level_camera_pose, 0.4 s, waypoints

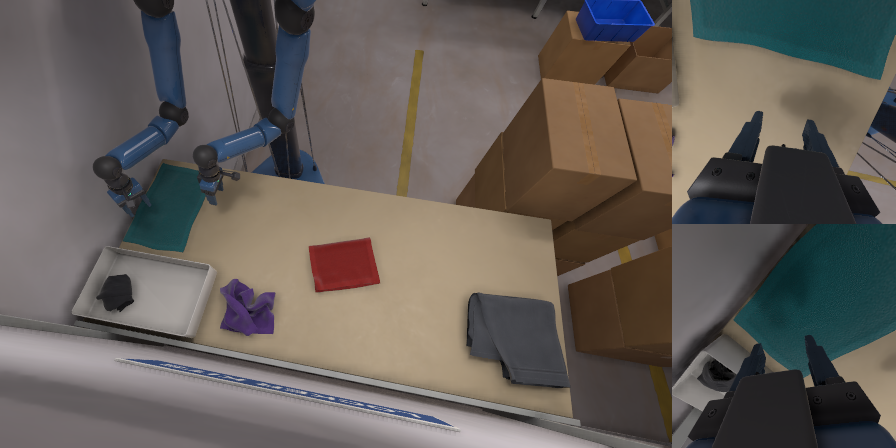R -733 1061 551, -9 99 -11, 68 14 72, 58. L -456 1070 611, -16 98 -8, 17 11 98, 58. Base. Camera 1186, 0 91 42, 100 0 0
R317765388491599489568514572058 L386767403484598492517511598058 B500500500

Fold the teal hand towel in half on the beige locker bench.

R312772405488599500528503596062 L360774402478597502518502598058
